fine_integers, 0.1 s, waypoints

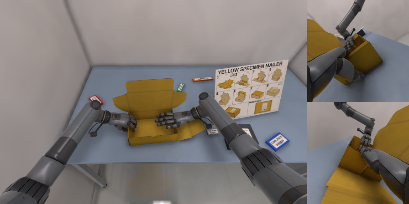R 520 -107 789, -19 37 -91, 7 93 36, 27, tips 53 105 74, 33 143 96, 6 153 102, -22 147 90. L 513 123 806, 4 -34 -94, -10 94 -34, 15, tips 17 -31 124, 25 -62 125, 6 -62 122, -14 -63 120. Base. Head 0 50. Camera 124 -1 1493, 64 0 -76, 0 -100 0
52016,-10691,78933,-437,-28892,-5533,2665,5254,10470,7409,3335,14294,9607,560,15276,10165,-2224,14666,8997,51261,12281,80578,-1591,30722,-5382,1470,1679,-3092,12433,2488,-6238,12512,560,-6185,12246,-1402,-6298,12016,0,0,0,11,8725

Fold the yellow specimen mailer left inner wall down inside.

51835,-10837,77948,-474,-28849,-5472,2729,5093,10529,7397,3291,14260,9704,560,15268,10174,-2124,14666,9197,51453,12573,80497,-1727,30716,-5344,122,2079,-5492,11733,2494,-5973,12445,560,-5177,11721,-1388,-6021,11850,-4,2,2,-70,8723
